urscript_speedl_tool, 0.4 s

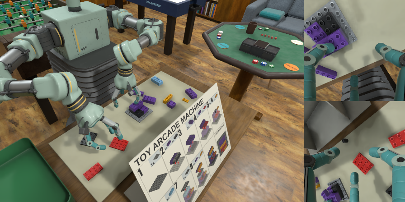R -118 541 372, 55 82 -17, -78 58 24, 63, tips 0 -39 147, 34 20 147, -34 20 147. L -96 582 613, -6 100 1, -63 -3 -77, 87, tips 0 52 147, 43 -26 150, -44 -26 147. Base. Camera 656, 3 69 72, 100 -5 0

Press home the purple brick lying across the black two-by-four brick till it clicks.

speedl(in_tool([0.000, 0.001, -0.002, 0.00, 0.00, 0.00]), a=5) # right
rq_move(141) # right
set_thumb([0.000, 0.000, 0.000]) # right
set_index([0.000, 0.000, 0.000]) # right
set_middle([0.000, 0.000, 0.000]) # right
speedl(in_tool([0.033, -0.069, -0.078, -0.02, 0.09, -0.23]), a=5) # left
rq_move(98) # left
set_thumb([0.000, 0.000, 0.000]) # left
set_index([0.002, -0.006, -0.009]) # left
set_middle([0.000, 0.000, 0.000]) # left
set_base([0.000, 0.000, 0.000])
